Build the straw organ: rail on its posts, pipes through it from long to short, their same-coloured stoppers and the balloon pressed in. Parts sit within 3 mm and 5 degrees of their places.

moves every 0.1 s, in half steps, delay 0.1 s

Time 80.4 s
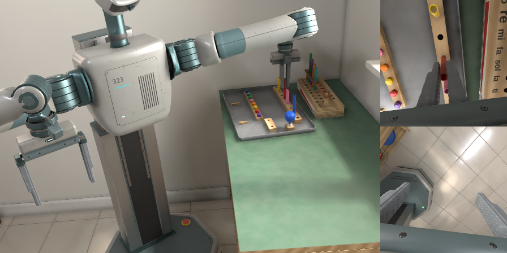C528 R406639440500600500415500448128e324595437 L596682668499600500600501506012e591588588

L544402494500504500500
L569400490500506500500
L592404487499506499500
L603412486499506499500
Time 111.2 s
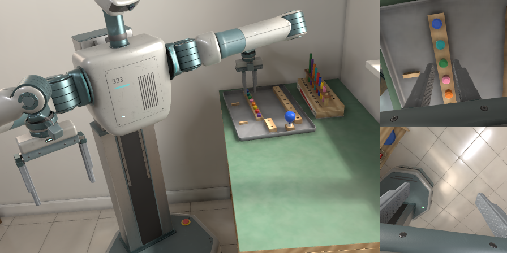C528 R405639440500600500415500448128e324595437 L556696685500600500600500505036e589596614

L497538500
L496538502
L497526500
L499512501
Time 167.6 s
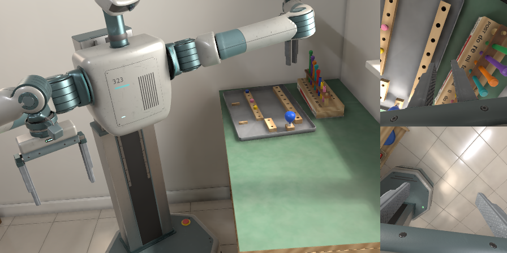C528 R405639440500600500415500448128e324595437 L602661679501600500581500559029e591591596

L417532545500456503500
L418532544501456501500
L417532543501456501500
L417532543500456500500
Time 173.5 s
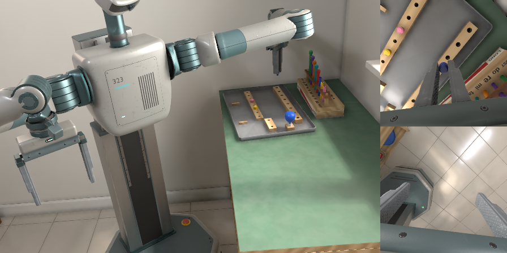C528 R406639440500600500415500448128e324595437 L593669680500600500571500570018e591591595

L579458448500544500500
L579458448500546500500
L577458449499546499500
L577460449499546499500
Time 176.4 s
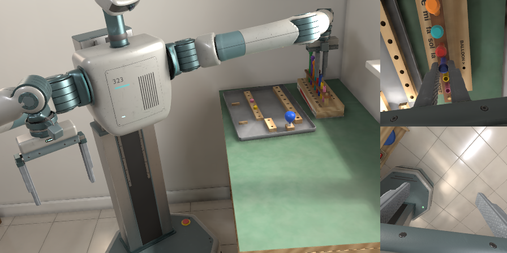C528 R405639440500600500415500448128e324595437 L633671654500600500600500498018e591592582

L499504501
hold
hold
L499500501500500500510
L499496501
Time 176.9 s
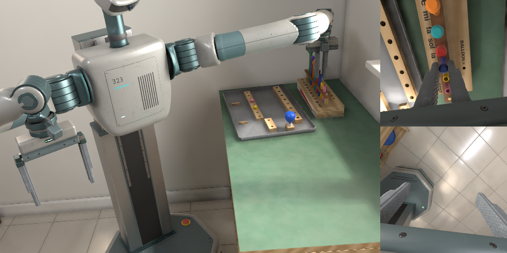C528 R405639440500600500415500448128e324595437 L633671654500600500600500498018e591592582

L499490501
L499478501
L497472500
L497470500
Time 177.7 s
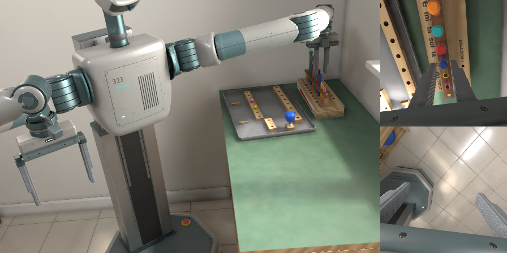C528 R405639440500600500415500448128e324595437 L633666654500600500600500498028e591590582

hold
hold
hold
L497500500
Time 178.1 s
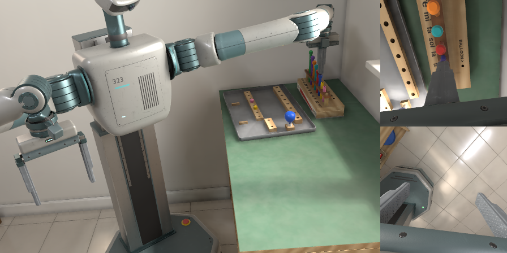C528 R406639440500600500415500448128e324595437 L633666654500600500600500498000e591590582

L497508500
L497518500
L497524500e503520497
L497524500
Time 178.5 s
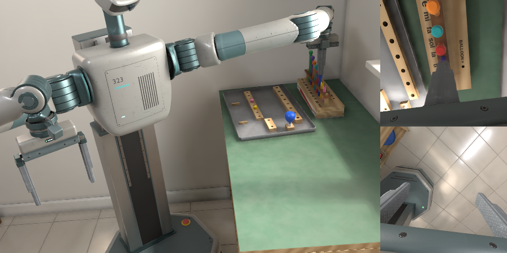C528 R405639440500600500415500448128e324595437 L633668654500600500600500498000e591591582

L499526501
hold
hold
hold
L501506501
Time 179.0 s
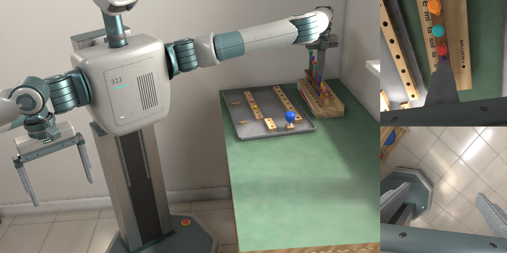C528 R405639439500600500415500448128e324595437 L632668654500600501600500498000e591592582

L497488503
L476468502499498501500
L446450502
L409458500500496500500
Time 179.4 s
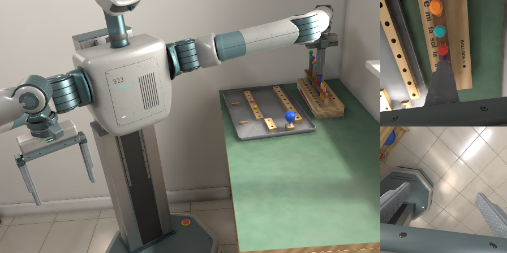C528 R406639440500600500415500448128e324595437 L630665655500600500600500499000e591589580

L385482500500496500536
L373512502
L371528500500498500500
L373538502499498501500
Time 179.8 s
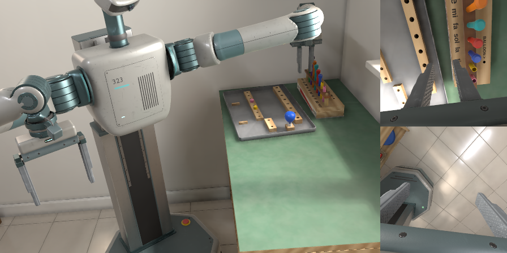C528 R405639440500600500415500448128e324595437 L610664655501600500600499501036e589586574

L371540500499496501500
L370540502
L371542503
L373544502500498503500
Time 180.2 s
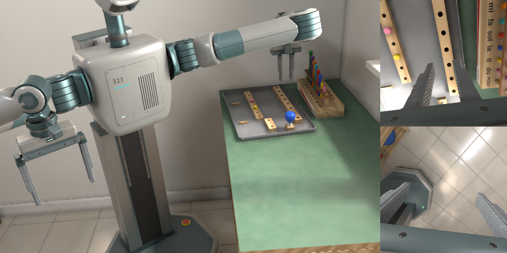C528 R405639440500600500415500448128e324595437 L588671655501600500600499503036e589586573

L378546502500496503500
L387548501
L398550501
L412552503501498501500
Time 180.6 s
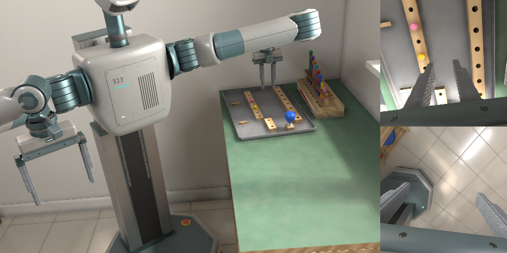C528 R405639440500600500415500448128e324595437 L569680655500600500600500504036e590588578

L428552501
L446554502
L465556500499498501500
L480552501
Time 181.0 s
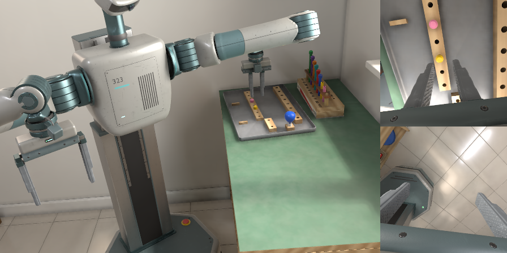C528 R405639440500600500415500448128e324595437 L558689655500600500600500505036e591591584

L490544502
L496528502
L497514500
hold
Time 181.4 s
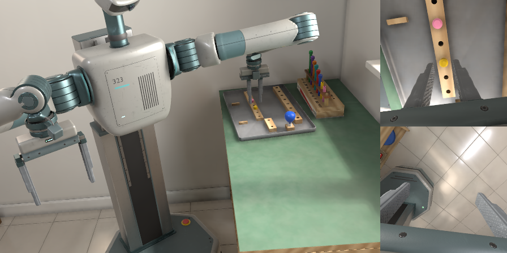C528 R405639440500600500415500448128e324595437 L557695655500600499600500506036e592593587

hold
hold
L499512501
L499526501
L499538501
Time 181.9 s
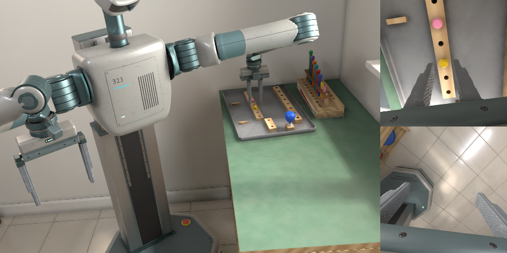C528 R405639440500600500415500448128e324595437 L557696655500600500600500506036e592594587

L499538501
L499528501
hold
hold
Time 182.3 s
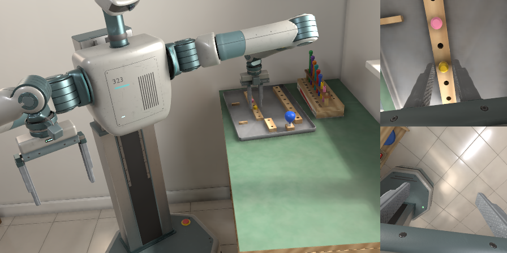C528 R405639440500600500415500448128e324595437 L557702655500600499600500506036e592595589

L499498499501500499464
hold
hold
hold
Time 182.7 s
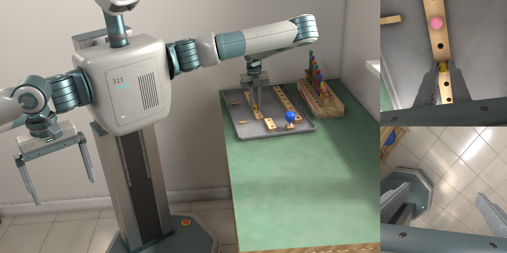C528 R405639440500600500415500448128e324595437 L557702655500600500600500506018e592595589

L499500501
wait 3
L499480501
L501458501
L514428499
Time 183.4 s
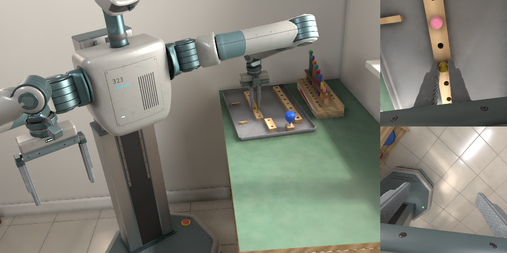C528 R405639440500600500415500448128e324595437 L558700655500600500600500506018e592595588

L530408498499502501500
L558400494499504501500e492472432
L582404491
L604416488500504500500
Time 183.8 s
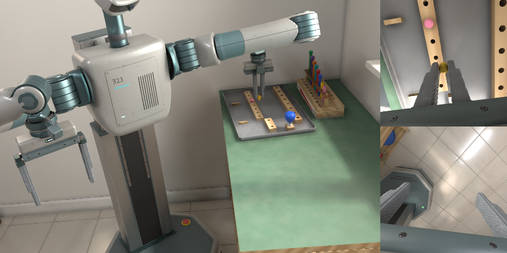C528 R405639440500600500415500448128e324595437 L566684654500600500600500504018e591590578

L616426487
L624436487499504499500
L627444487
L628448485500504497500
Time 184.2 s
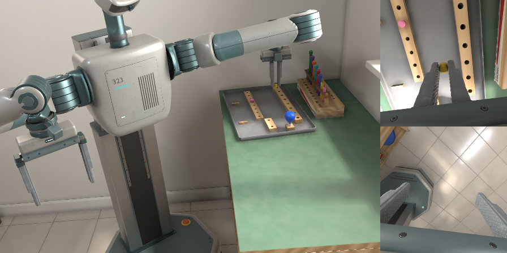C528 R405639440500600500415500448128e324595437 L587673651499600500600501502018e589586570

L630450484
L630450484500504497500
L630452484
L623458486499504499500
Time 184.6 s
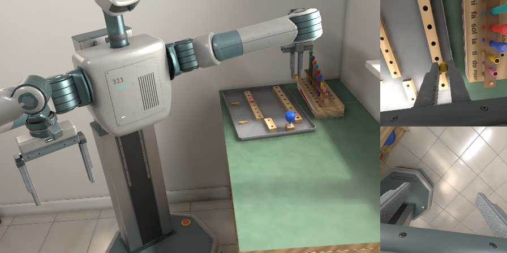C528 R405639440500600500415500448128e324595437 L609664649499600500600501500018e588585568

L613466487
L596476488500504497500
L579488491
L558500494
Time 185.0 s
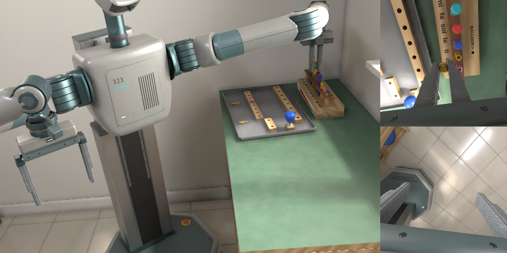C528 R406639440500600500415500448128e324595437 L627660646499600500600501498018e589585572

L541512497
L523526499
L510534501
L500528500
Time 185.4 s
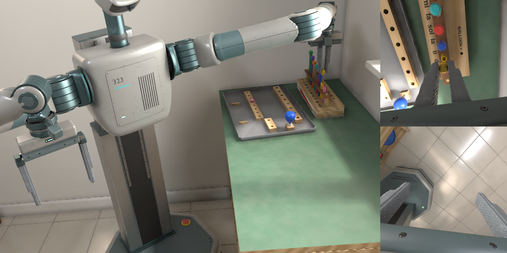C528 R405639440500600500415500448128e324595437 L633664646500600500600500498018e590588574

hold
hold
L497498500
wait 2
L499508501
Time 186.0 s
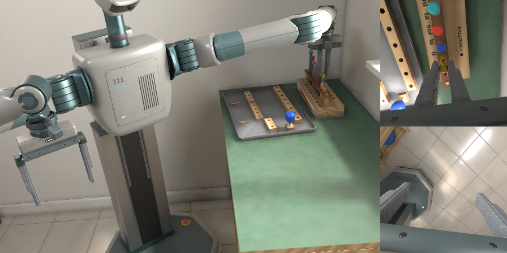C528 R405639440500600500415500448128e324595437 L633666646500600500600500498018e590589574

L497516503
L497522503
L497522503
L497522500
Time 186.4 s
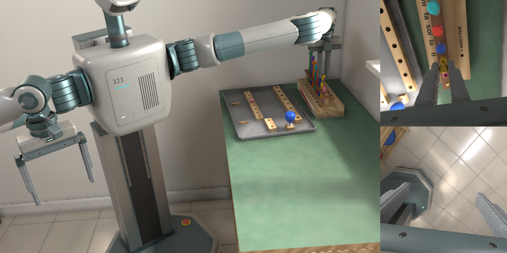C528 R405639440500600500415500448128e324595437 L633669646500600500600500498018e590590574

L497520500
L497520500
L499518501
L499512501
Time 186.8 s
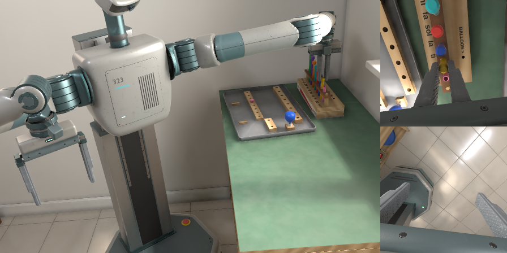C528 R405639440500600500415500448128e324595437 L632673646500600500600500498018e590592574

hold
hold
hold
L499500501500500500510
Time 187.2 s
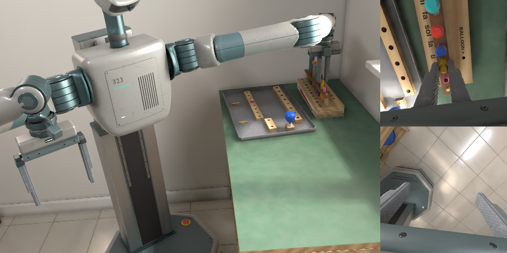C528 R405639440500600500415500448128e324595437 L632673646500600500600500498018e590592574

L499496501
L499486501
L497476500
L497472500
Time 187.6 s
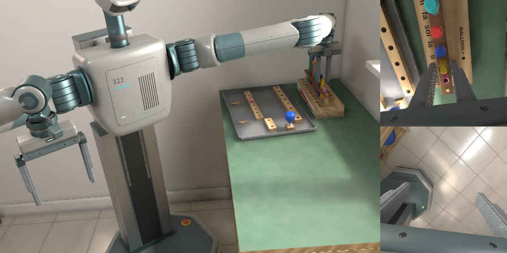C528 R406639440500600500415500448128e324595437 L633673646500600500600500498028e590592574

L497472500
L499480501
L499488501
hold
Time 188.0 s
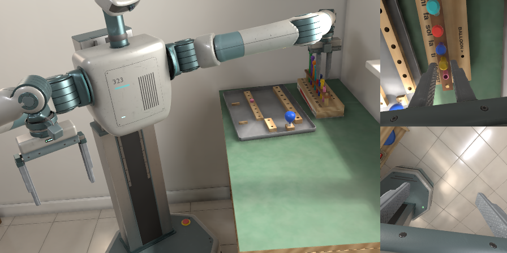C528 R405639440500600500415500448128e324595437 L633669646500600500600500498028e590590574

L499496501500500500472
hold
L497498500
hold
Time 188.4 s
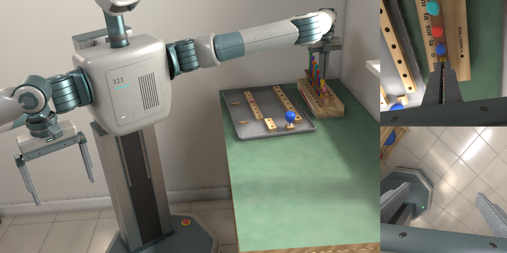C528 R405639440500600500415500448128e324595437 L633668646500600500600500498000e590590574

L497500500
L499508501
L499516501
L497524503
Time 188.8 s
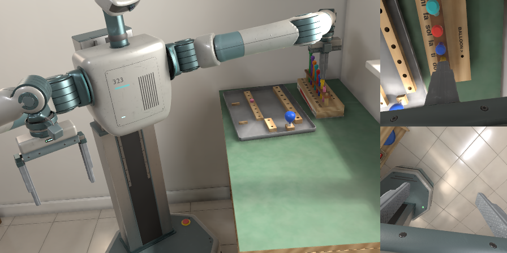C528 R405639440500600500415500448128e324595437 L633670646500600500600500498000e590591574

L497524500
L497526500
hold
hold
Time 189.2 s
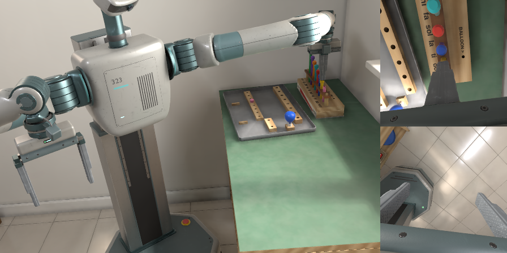C528 R405639439500600500415500448128e324595437 L632670646501600500600499498000e590591574

hold
L503504503
L496486504
L474462514
L443444523500498500500
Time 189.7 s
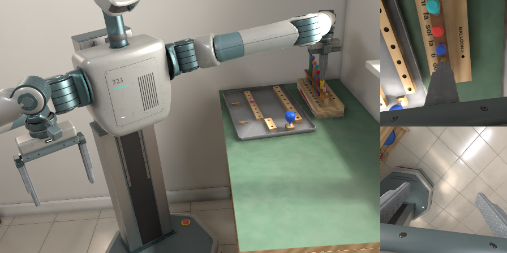C528 R406639440500600500415500448128e324595437 L632669646500600500600500498000e590590574

L408450534
L384474542500496500536
L373502548
L370518551500496503500
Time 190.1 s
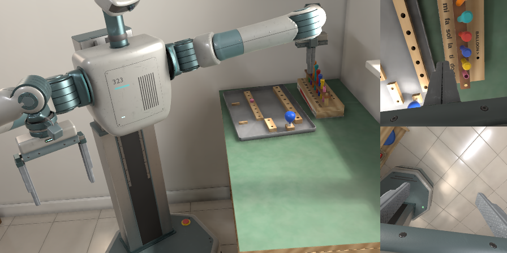C528 R405639440500600500415500448128e324595437 L614663653501600500600499500031e589585573

L370526551e505506524
L370528549499496501500e507510531
L370528549
L369528550501496501500
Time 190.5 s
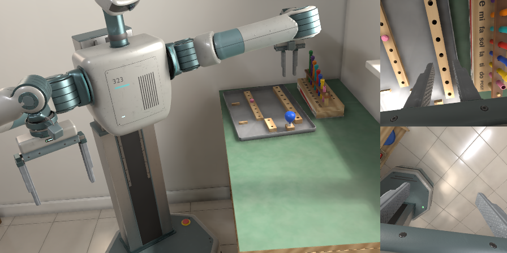C528 R406639440500600500415500448128e324595437 L593668661501600500600499502036e590586579

L372532550
L374536547500496503500
L384544542
L395550539499496501500
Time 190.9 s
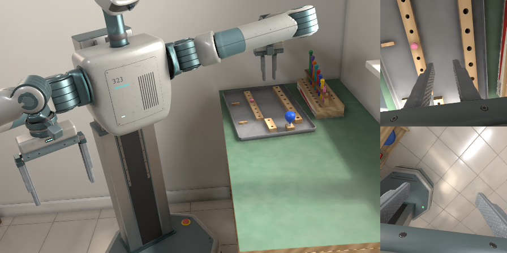C528 R405639440500600500415500448128e324595437 L571674669500600500600500504036e591587590

L412556533
L429560527
L450568519501498501500
L466570513
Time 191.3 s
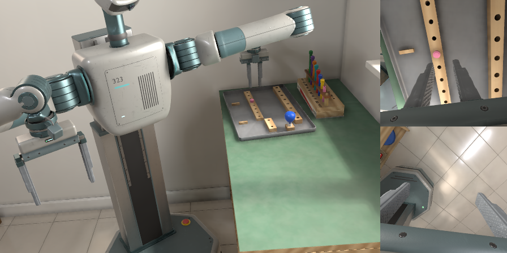C528 R405639440500600500415500448128e324595437 L559685674500600499600500505036e591591601

L482566508
L490552505
L496532502
hold
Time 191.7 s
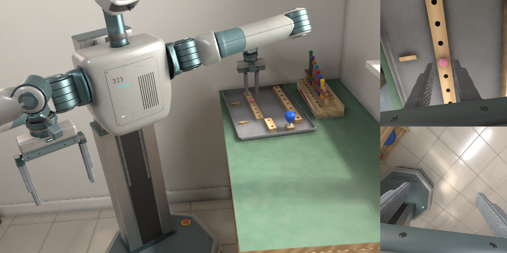C528 R405639440500600500415500448128e324595437 L556695675500600500600501505036e590593606

hold
hold
L497514500
L499528501
L499538501
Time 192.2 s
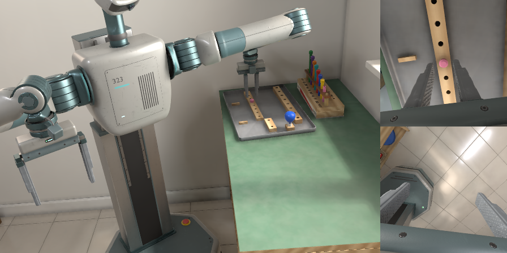C528 R405639440500600500415500448128e324595437 L556696675499600500600501506036e590593607

L499536501
L497526500
hold
hold
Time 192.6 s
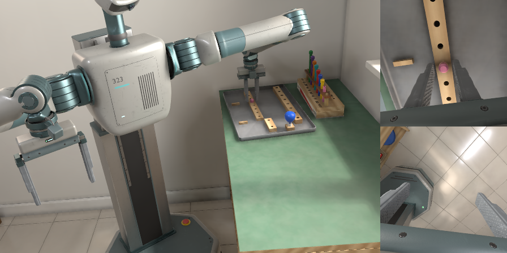C528 R405639440500600500415500448128e324595437 L556702675499600500600501506036e590594609

L499498501500500500464
hold
hold
hold
